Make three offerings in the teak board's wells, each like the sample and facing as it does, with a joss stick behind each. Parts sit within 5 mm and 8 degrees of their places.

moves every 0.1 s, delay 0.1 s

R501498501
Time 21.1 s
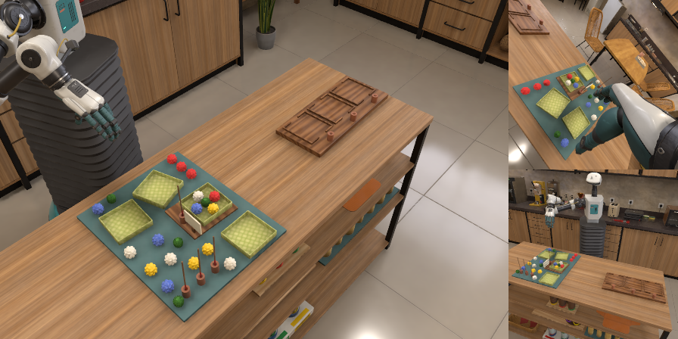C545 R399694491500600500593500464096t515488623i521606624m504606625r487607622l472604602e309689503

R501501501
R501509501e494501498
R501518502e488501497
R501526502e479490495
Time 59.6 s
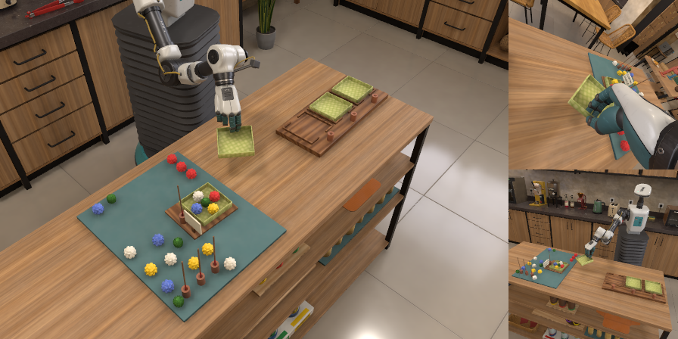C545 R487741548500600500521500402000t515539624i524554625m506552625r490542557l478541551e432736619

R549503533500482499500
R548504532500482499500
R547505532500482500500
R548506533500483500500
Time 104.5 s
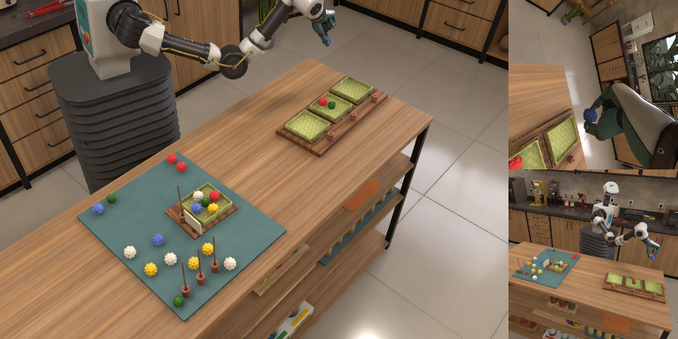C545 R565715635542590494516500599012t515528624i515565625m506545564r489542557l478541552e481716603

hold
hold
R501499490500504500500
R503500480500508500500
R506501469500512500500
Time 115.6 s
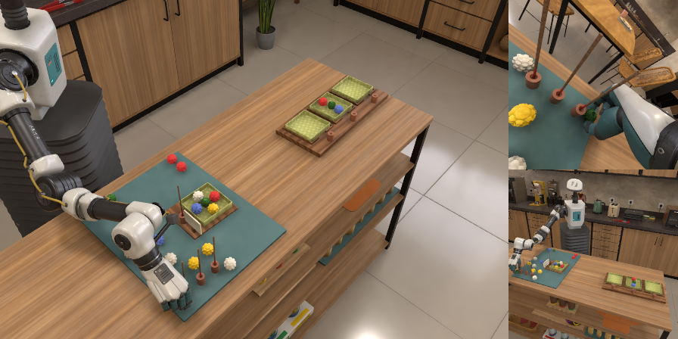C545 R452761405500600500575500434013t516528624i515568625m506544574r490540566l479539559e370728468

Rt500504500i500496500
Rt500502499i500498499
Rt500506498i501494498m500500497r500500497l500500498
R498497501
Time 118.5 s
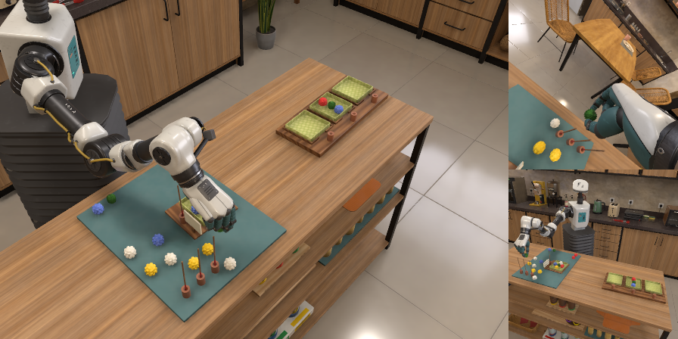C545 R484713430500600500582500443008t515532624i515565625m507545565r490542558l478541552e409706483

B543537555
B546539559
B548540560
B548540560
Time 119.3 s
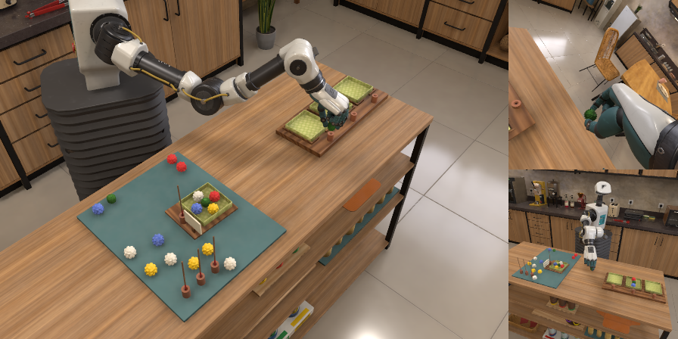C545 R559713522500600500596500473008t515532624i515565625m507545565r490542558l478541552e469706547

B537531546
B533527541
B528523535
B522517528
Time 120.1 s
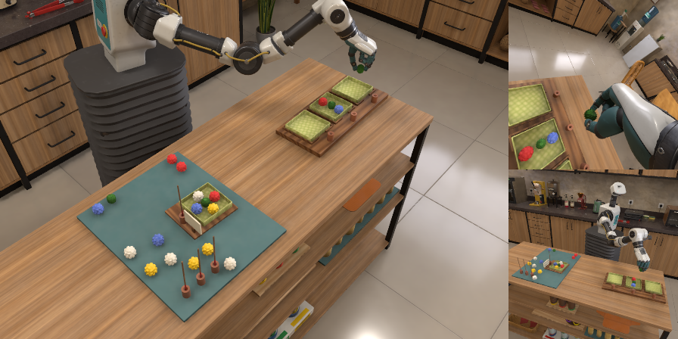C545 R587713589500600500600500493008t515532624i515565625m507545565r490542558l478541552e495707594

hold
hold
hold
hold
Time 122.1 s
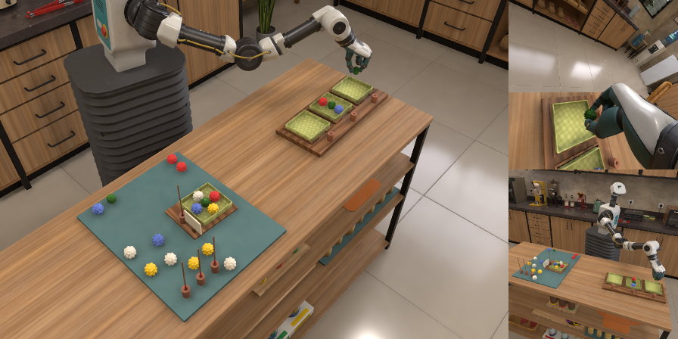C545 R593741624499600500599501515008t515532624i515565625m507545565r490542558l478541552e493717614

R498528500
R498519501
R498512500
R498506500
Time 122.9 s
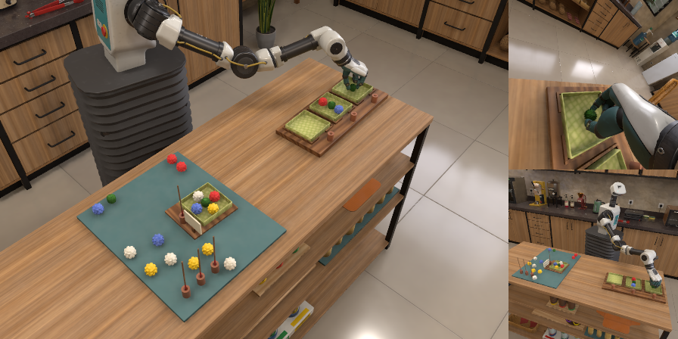C545 R593758624500600500599500515008t515532624i515565625m507545565r490542558l478541552e490723614

hold
R499498500t501503499i501497499
R500498500t501500500i500499500
Rt500498500i500502500
Rt500496500i500504500
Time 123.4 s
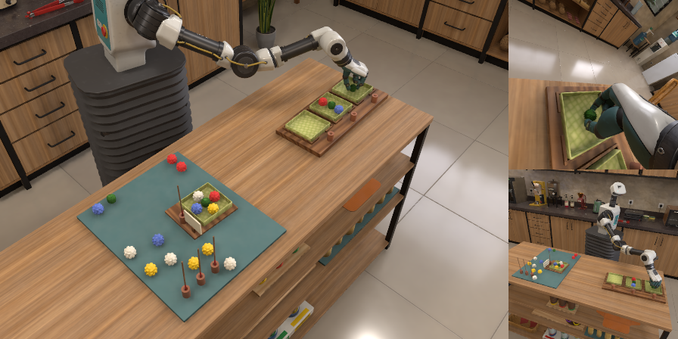C545 R593758624500600500599501515009t516531624i515566625m507545565r490542558l478541552e490723614

R498494500t500487500i500511500m500500502r500500502l500500502
R498489500t500488500m500499505r500500503l501498503
R498481500i500505500m500499507r500499504l500499502
R498473500r500500504l501498503
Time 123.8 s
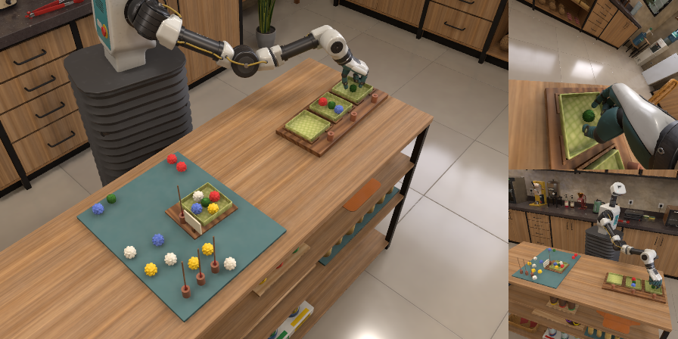C545 R593756624500600500599500515026t515519624i515576625m507544568r490542560l479540555e491722614

R498463500m500500504l501498503
R498456501r500500502
R498450501i500501500r500500502l500500502
R498449501
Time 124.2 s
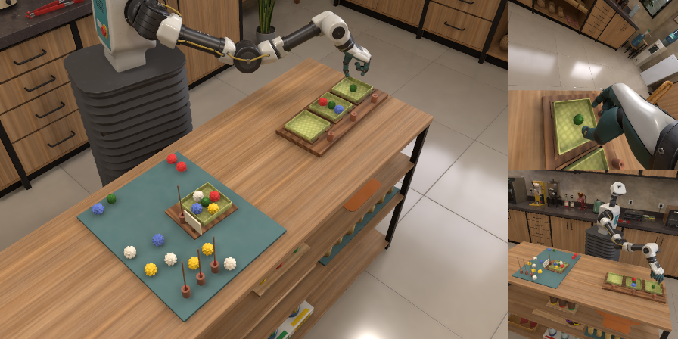C545 R593741624500600500599500515027t515517624i515576625m507544573r490541564l479538558e493718614

R498450500r500499501
R498453500r500499501l500501501
R497461500
R497471501
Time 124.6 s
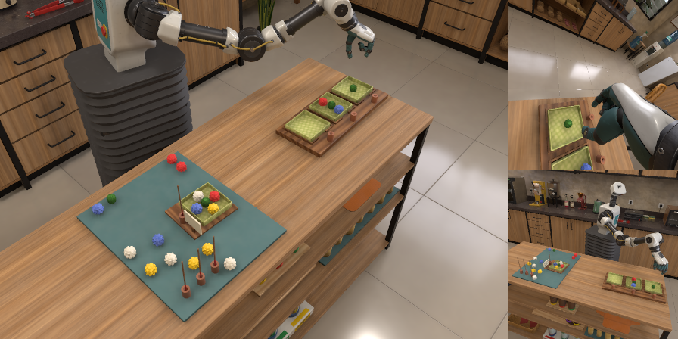C545 R593721624500600500599500515028t515517624i515577625m507544574r490541565l479539559e497708616

R498484501
hold
hold
R498498500
hold
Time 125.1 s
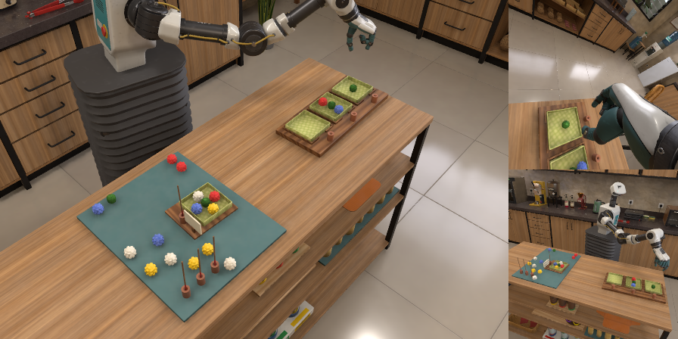C545 R593716624500600500599500515028t515517624i515577625m507544574r490541566l479539560e498703618

hold
hold
hold
R497498500
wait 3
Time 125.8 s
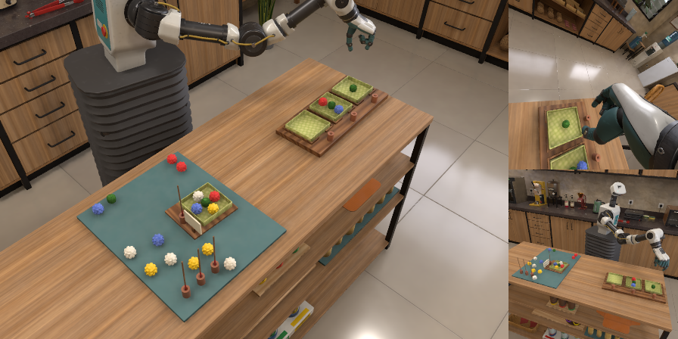C545 R592716624500600500599500515028t515517624i515577625m507544574r490541566l479539560e498703618

B499500498
B496499491
B491498480
B486497469
B482497459
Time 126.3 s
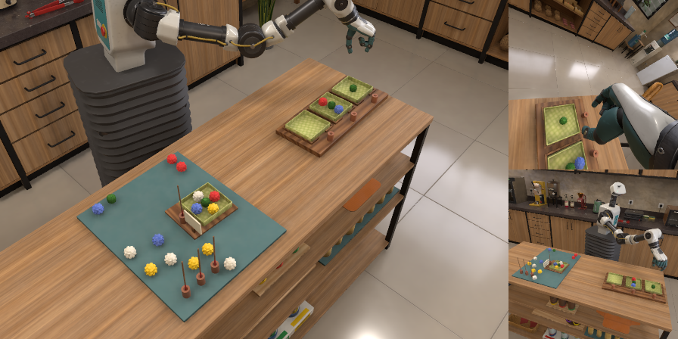C545 R591716618499600500599501512028t515517624i515577625m507544574r490541566l479539560e496703613

B478496451
B474496442
B470495435
R498498501 B467495428
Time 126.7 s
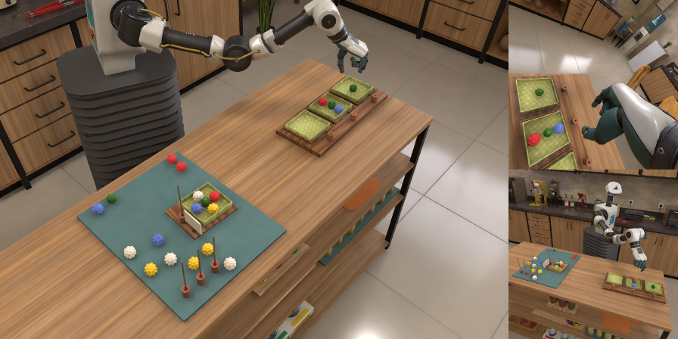C545 R578716583500600500600500499028t515517624i515577625m507544574r490541566l479539560e484703593

B465495423
B464495418
B463495417
B462495416
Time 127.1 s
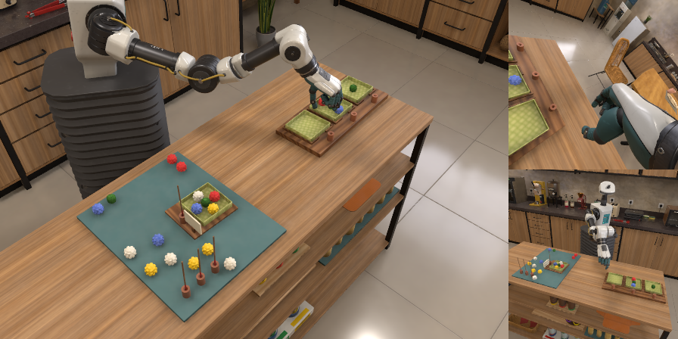C545 R549716534500600500597500477028t515517624i515577625m507544574r490541566l479539560e459703564

B462495418
B464495419
B465495422
B468495428
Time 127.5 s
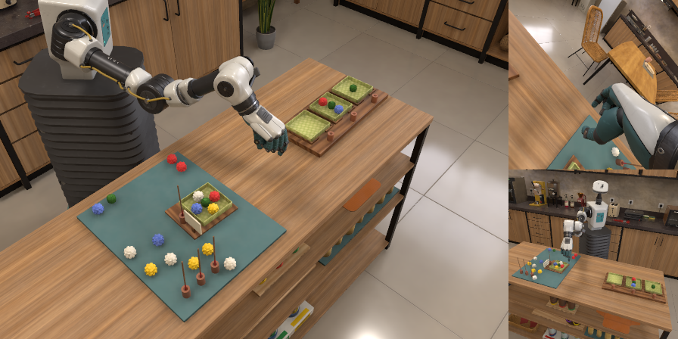C545 R505716488500600500589500454028t515517624i515577625m507544574r490541566l479539560e424703539

B470495434
B474496442
B477497449
B482497458
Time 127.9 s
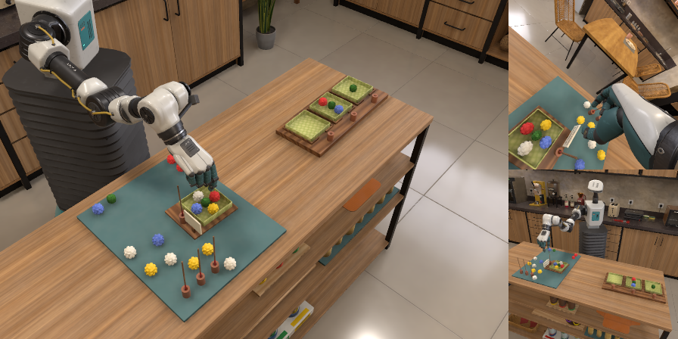C545 R462716460500600500578500438028t515517624i515577625m507544574r490541566l479539560e393703525

B486497468
B491498479
B495499490
hold
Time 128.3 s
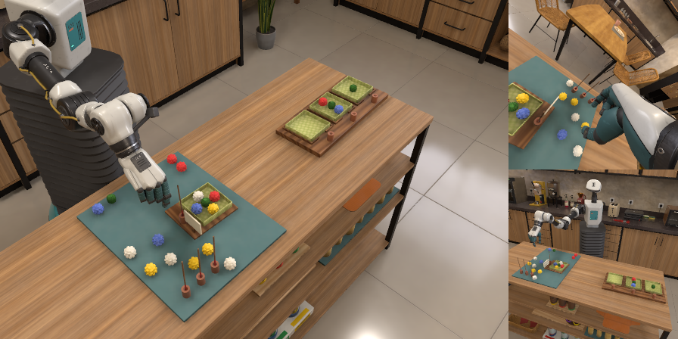C545 R438716449500600500572500430028t515517624i515577625m507544574r490541566l479539560e377703521

hold
hold
hold
R495498504500496500500
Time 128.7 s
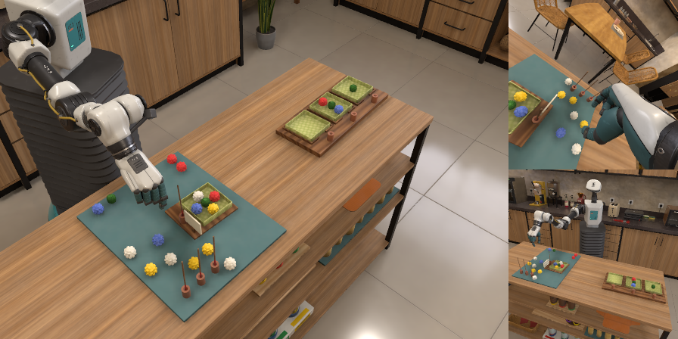C545 R438716449500600500571500430028t515517624i515577625m507544574r490541566l479539560e376703521

R493500506500492500500
R491503509500488499500
R490508510500486499500
R491522508500488500500
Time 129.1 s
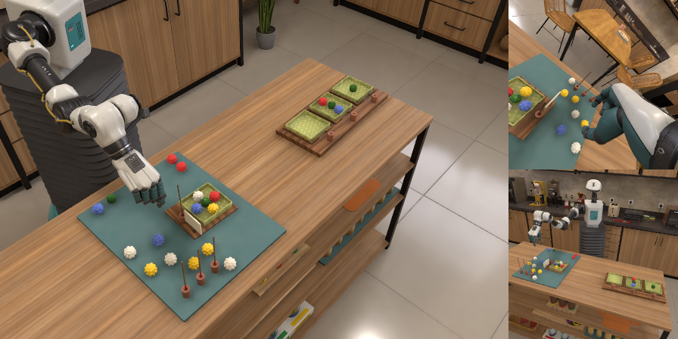C545 R436717450500600500578500437028t515517624i515577625m507544574r490541566l479539560e373706519

R493537506500492500500
R497547504500496500500
R499549502
R499544502
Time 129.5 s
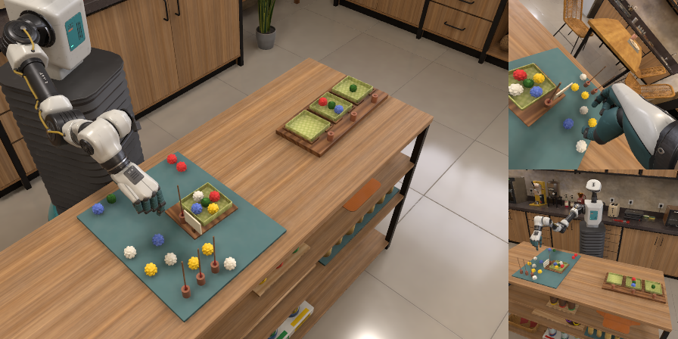C545 R433731452500600500585500448028t515517624i515577625m507544574r490541566l479539560e365717518

R499539502
R499530501
R499522501
R499512502
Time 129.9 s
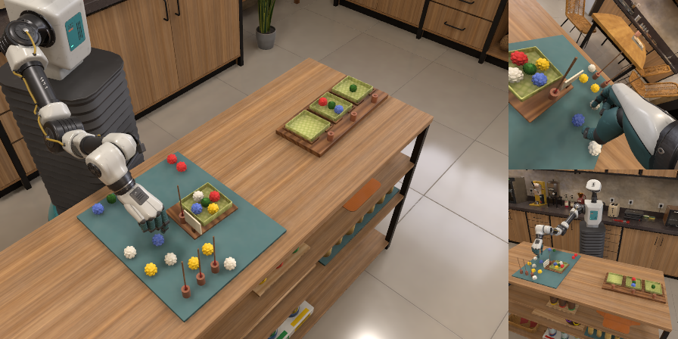C545 R433748452500600500585500448028t515517624i515577625m507544574r490541566l479539560e361724520

R499506502
R500501502
hold
hold
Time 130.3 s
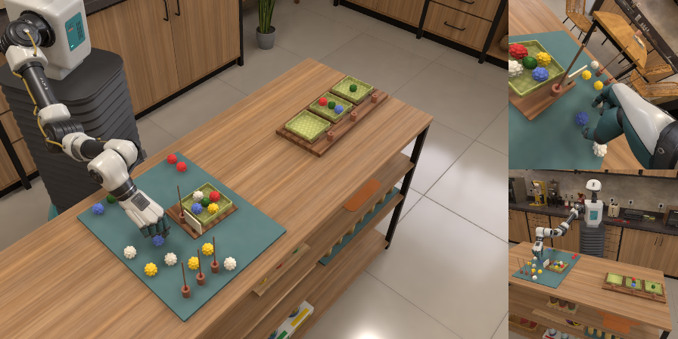C545 R433753452500600500585500448028t515517624i515577625m507544574r490541566l479539560e360726521

hold
R500512501500499500500t500505500i500496500
R501524501
R501524502
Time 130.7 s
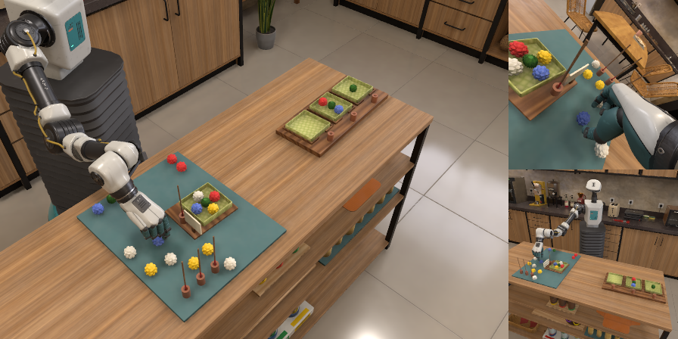C545 R433756452500600500586500448024t516520624i515574625m507544574r490541566l479539560e360726521

R500512501t500504500i500497500
Ri500497500
Rt500503500
Rt500503500i500497500
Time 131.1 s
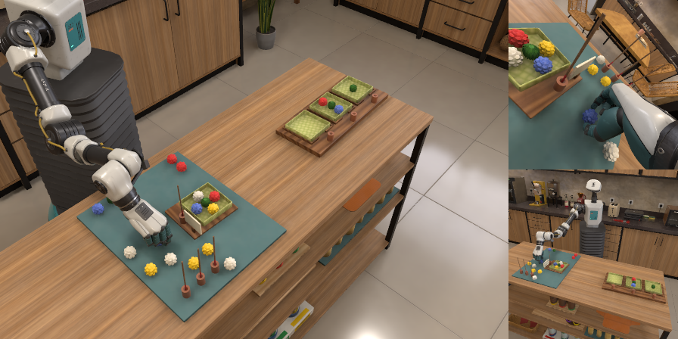C545 R434762452500600500586500449018t516524624i515571625m507544574r490541566l479539560e360728522

R499498502t499504500i499497500
hold
Rt499500500i500501500
R499497501t500503499i501496499r500500499l500500499
R499493501t501506499i501493499m500500497r500500497l500500497
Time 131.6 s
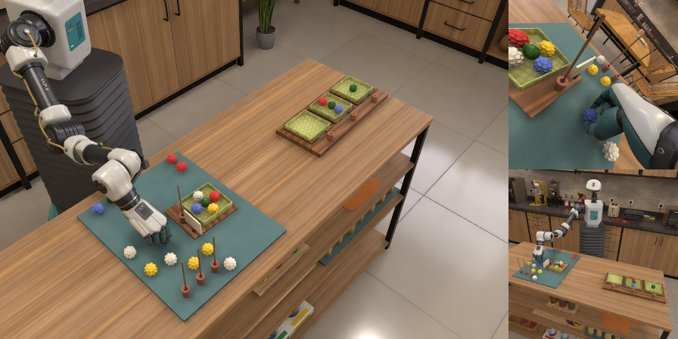C545 R433761452500600500586500449015t515527624i515570625m507544574r490541566l479539560e360728522

R499486501i501494499
R500477502t501506498m500500497r500500497l501501497
R500470502t500507498i500494499m500500497r500500497
R499462501i500494499m500500497l501501498
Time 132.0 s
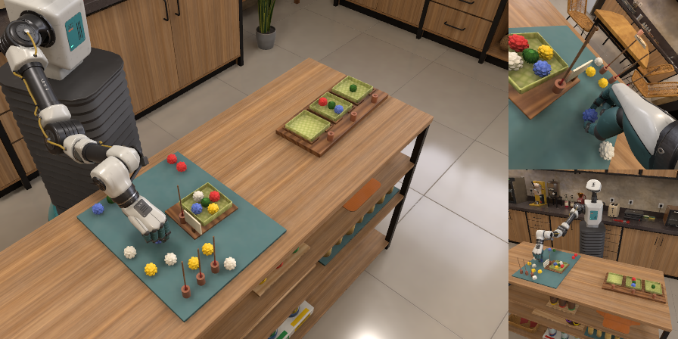C545 R433757452500600500586500449013t515528624i515568625m507544571r490540562l479540556e360727521

R499455501t500505499m500500497r500500497l500500498
R499451502
R499448502m500500497r499501498l500500498
R498446501
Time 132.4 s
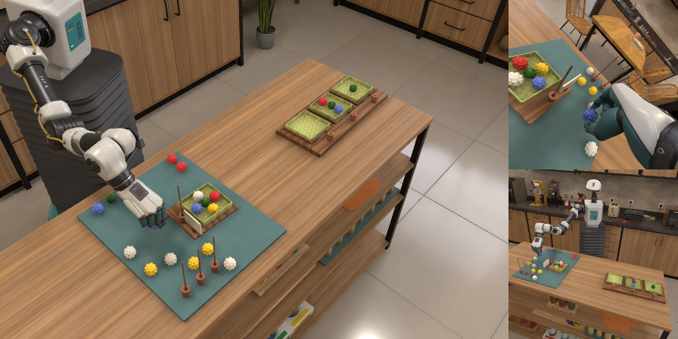C545 R434740452500600500586500449012t515529624i515567625m507544567r491540559l479540554e363721519

R495447501500499500500
R482454501500495500500
R468463501500491500500t500506499i501495499m500501499r500501499l500501499
R457474500500488500500
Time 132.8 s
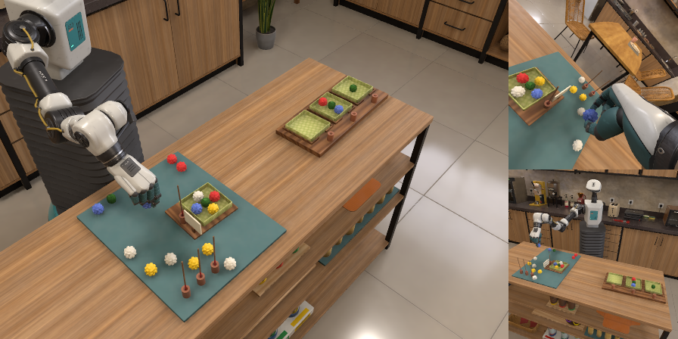C545 R431720452500600500587500451011t515529624i515567625m507544565r490541558l479541553e365712516

R453482500500487500500
R455489500500488500500
R461493500501489500500
R470495501501491500500
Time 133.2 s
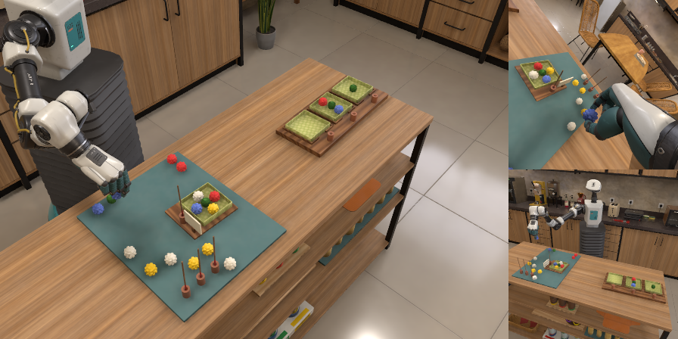C545 R413712452500600499594499466011t515529624i515567625m507545564r490542557l478542552e348711507

R479496502501493500500
R488498502
hold
R499498502500500500500
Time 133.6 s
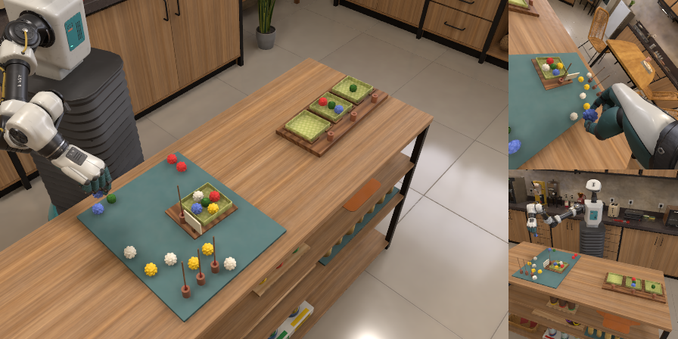C545 R403711452500600500597500476011t515530624i515567625m507545564r490542557l478542552e336709503

Ri501494499
hold
B503501504
B508503512
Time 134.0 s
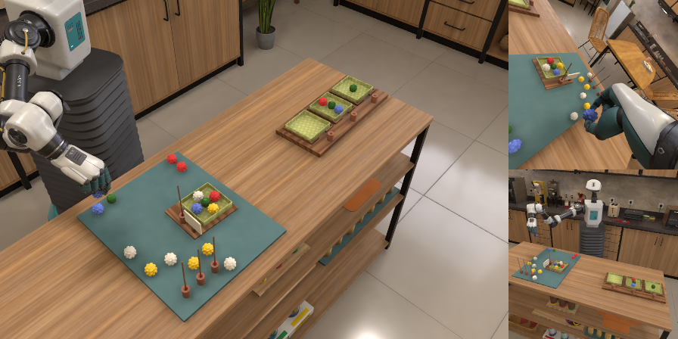C545 R403711452500600500597500476011t515530624i515566625m507545564r490542557l478542552e336709503

B514505521
B520507530
B526510539
B531512547
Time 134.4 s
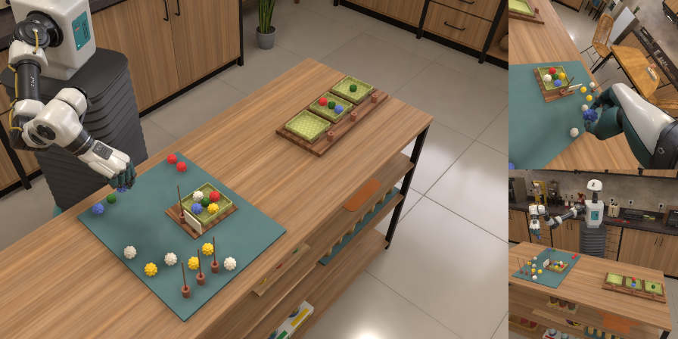C545 R421711457500600500598500482011t515530624i515566625m507545564r490542557l478542552e348709504

B536514554
B539516559
B543518565
B545519569
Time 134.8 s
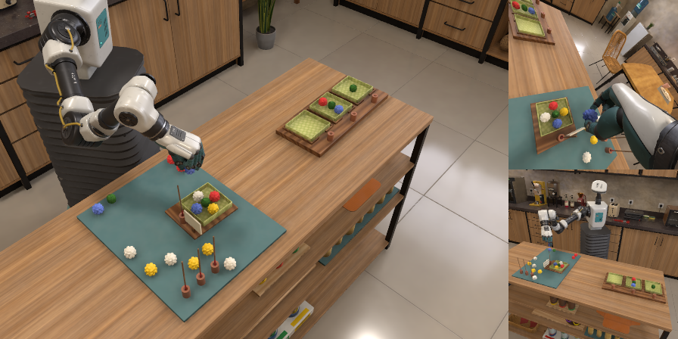C545 R464711474500600500600500498011t515530624i515566625m507545564r490542557l478542552e382709508

B548520574
B549521576
B549521576
B550521576
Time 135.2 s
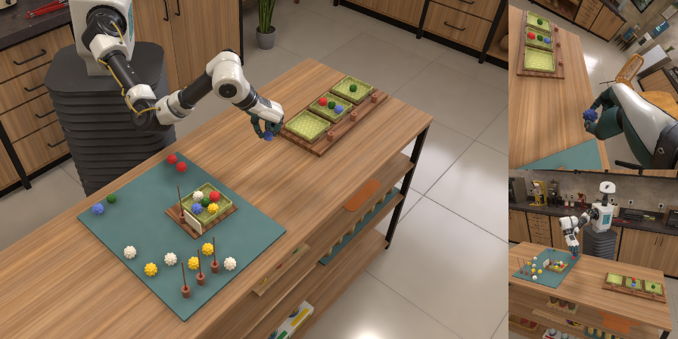C545 R516711508500600500598500520011t515530624i515566625m507545564r490542557l478542552e427709523

B550521577
B548521574
B547520571
B544518566
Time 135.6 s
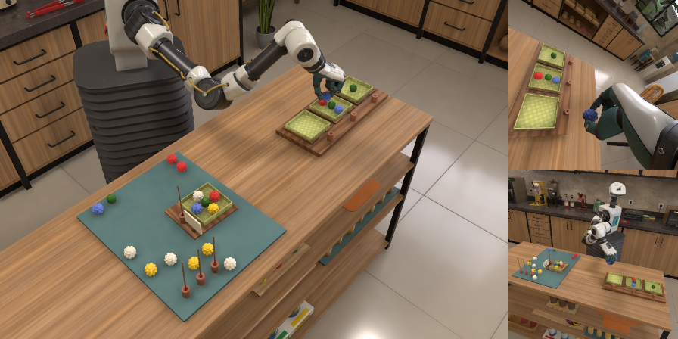C545 R559711553500600500591500541011t515530624i515566625m507545564r490542557l478542552e469709549

B540517562
B536515555
B532513549
B527510541
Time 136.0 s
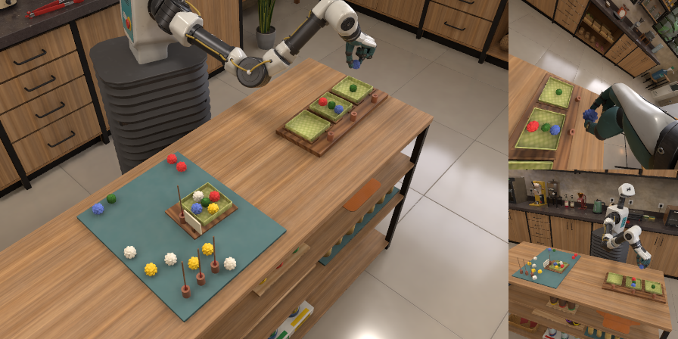C545 R586711595500600500583500556011t515530624i515566625m507545564r490542557l478542552e499709576

B522508534
B517506525
B510504516
hold
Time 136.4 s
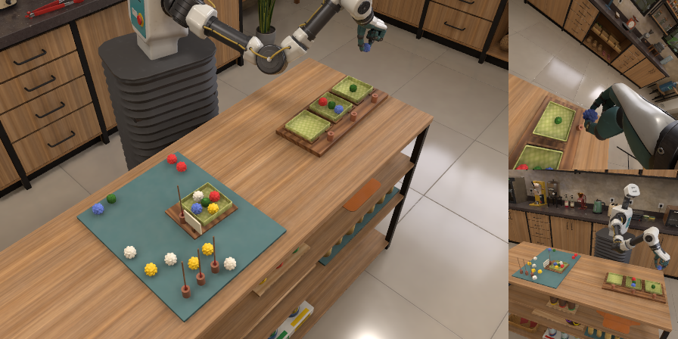C545 R597711619500600500577500563011t515530624i515566625m507545564r490542557l478542552e514709594

hold
hold
hold
hold
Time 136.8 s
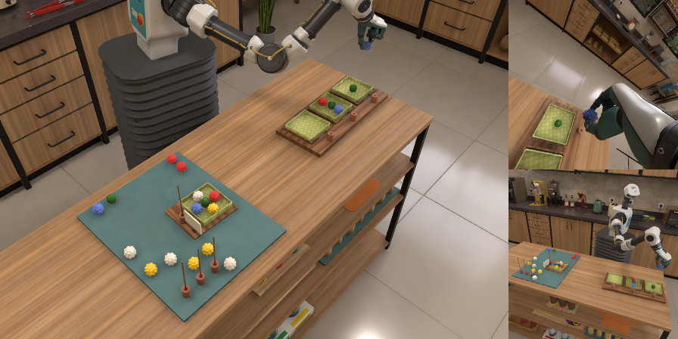C545 R597711620500600500577500564011t515530624i515566625m507545564r490542557l478542552e515708596

hold
hold
hold
hold
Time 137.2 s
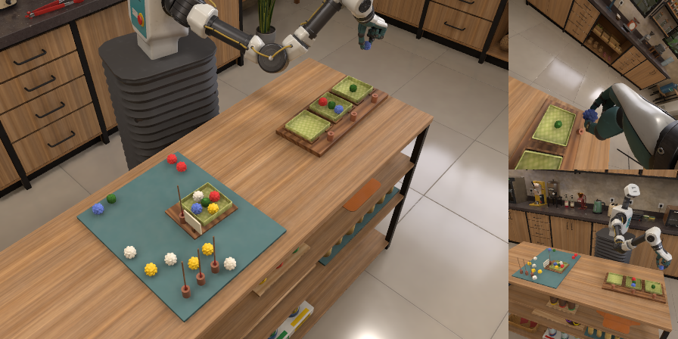C545 R597711620500600500577500564011t515530624i515566625m507545564r490542557l478542552e516709596

hold
hold
R502508497500501500500t501505499i500494498
R506520494
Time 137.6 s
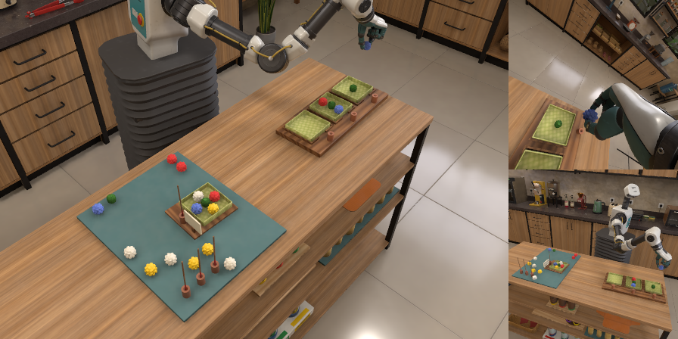C545 R597711620500600500577500564011t515530624i515566625m507545564r490542557l478542552e516709596

R505534495
R501543498500501499500
R498551500
R498554500
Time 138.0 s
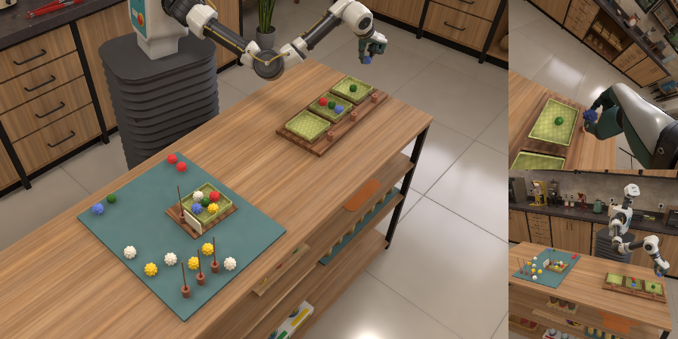C545 R599727618500600500578500562011t516529624i515566624m507545564r490542557l478542552e512713593

R499551501
R499548501
R498538501
R498529500
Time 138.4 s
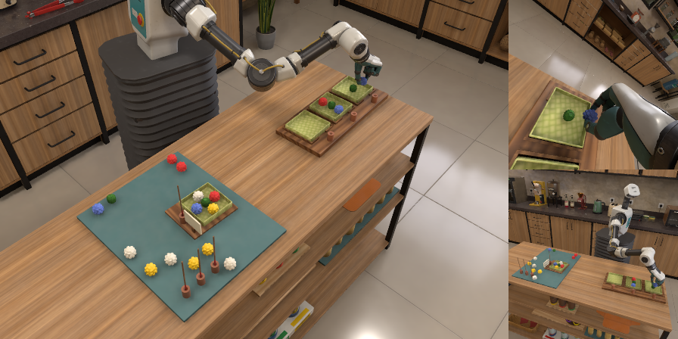C545 R599748618500600500578500562011t516529624i515566624m507545564r490542557l478542552e506720589

R498519500
R498513500
R499507501
R499503501
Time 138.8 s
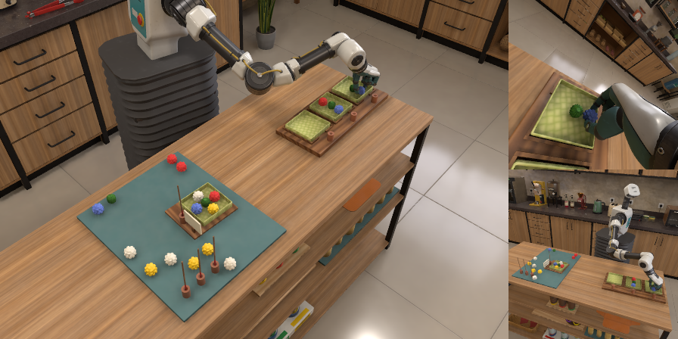C545 R599757618500600500578500562011t516529624i515566624m507545564r490542557l478542552e504724589

hold
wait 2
R499499500t500503500i501497500
R499499499t499500500i500499500
Rt500498500i500502500
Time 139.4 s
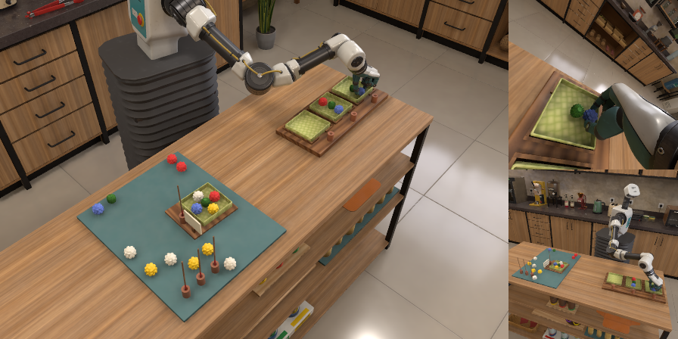C545 R599758618500600500578500562011t515529624i515566625m507545564r490542557l478542552e504724590

Rt500496500i500504500
R498494500t500490500i500510500m500499503r500500502l500500501
R498489500m500499506l501498503
R498479501i500505500m499500506r500498506l500499502
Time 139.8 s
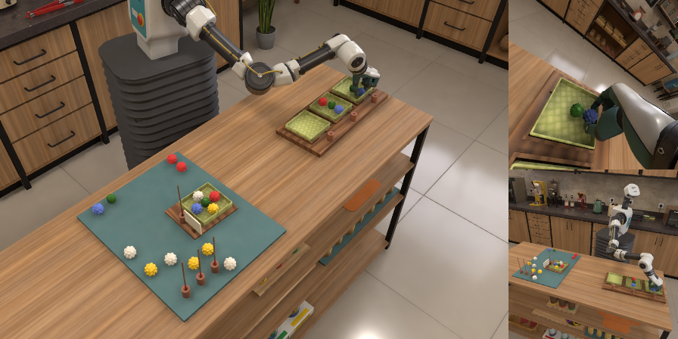C545 R599758618500600500578500562019t515524624i515571625m507544565r490542558l478542552e504724590

R499469501m499500506r500499505l501498503
R499456500m500500504l501498503
R500450499t500499500m500500503r500500502l501498503
R506451492500505500500r500500502l500500502
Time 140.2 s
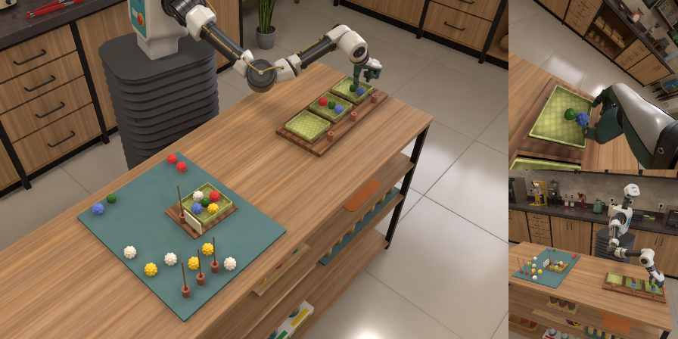C545 R600746618500600500578500562027t515518624i515576625m506544572r490541563l479539556e506720589

R514458482500511500500m500500501r500500502
R521470475500515501500l500500501
R523482473499516501500l500500501
R519492478499513500500l500500501
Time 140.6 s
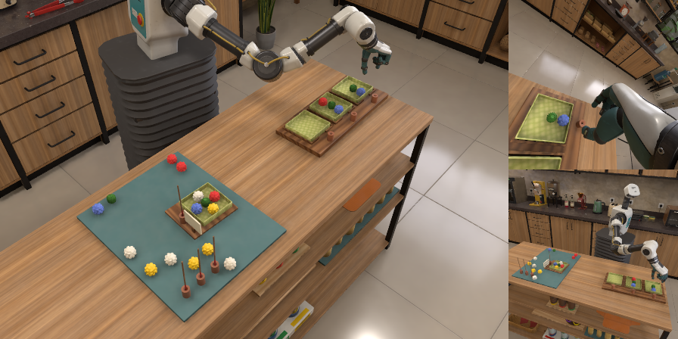C545 R605730611500600500586500552027t515517624i515576625m506544574r490541566l479539558e513714594

R514496483499510500500l500501501
R506497491499506500500
hold
R498498500
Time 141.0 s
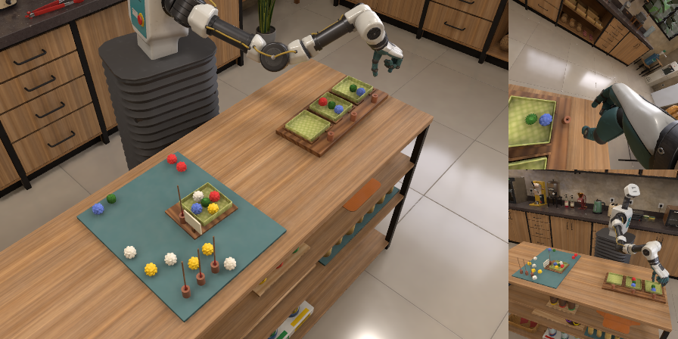C545 R612728604499600500592501538027t515517624i515576625m506544574r490541566l478539559e517710601

R498499500500500499500
hold
R498498500
hold
